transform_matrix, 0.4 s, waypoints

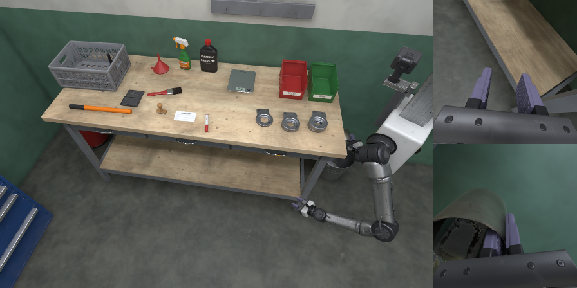R 222 -340 479, 81 -53 27, -47 -29 83, 7. L 222 406 494, 90 -8 -43, -3 -99 13, 40. Base. Camera 82 1244 2053, 43 -43 -80, -73 -68 -2
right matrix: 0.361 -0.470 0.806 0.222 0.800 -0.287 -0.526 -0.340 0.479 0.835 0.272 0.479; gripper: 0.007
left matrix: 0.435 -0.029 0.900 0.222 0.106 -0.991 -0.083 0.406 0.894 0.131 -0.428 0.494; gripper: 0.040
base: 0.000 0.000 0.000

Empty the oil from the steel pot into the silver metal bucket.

right matrix: 0.266 -0.644 0.717 0.202 0.862 -0.175 -0.476 -0.328 0.432 0.744 0.509 0.477; gripper: 0.000
left matrix: 0.435 -0.029 0.900 0.222 0.106 -0.991 -0.083 0.406 0.894 0.132 -0.428 0.494
